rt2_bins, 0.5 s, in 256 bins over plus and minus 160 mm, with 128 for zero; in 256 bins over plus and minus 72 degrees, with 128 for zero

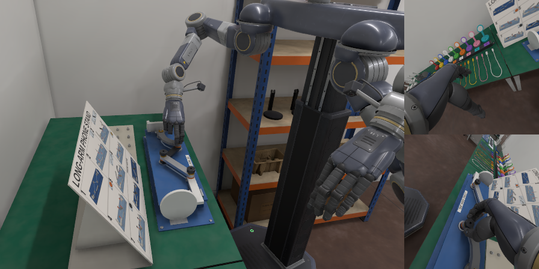R 363 -214 96, 0 -1 -100, 38 92 -1, 25, tips 16 26 125, 24 66 125, 7 66 126, -10 43 56, -22 42 51. L 337 398 279, 0 0 -100, -100 0 0, 96, tips 15 12 123, 21 -106 124, 4 -106 125, -13 -107 122, -28 -104 102. Base. Camera 781 629 613, -47 -75 -47, -87 50 6

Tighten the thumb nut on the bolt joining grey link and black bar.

0 128 128 128 128 128 223 163 127 125 127 128 131 128 127 132 127 128 126 134 127 128 132 128 128 128 128 128 128 0 128 128 128 128 128 128 128 128 128 128 128 128 128 128 128 128 128 128
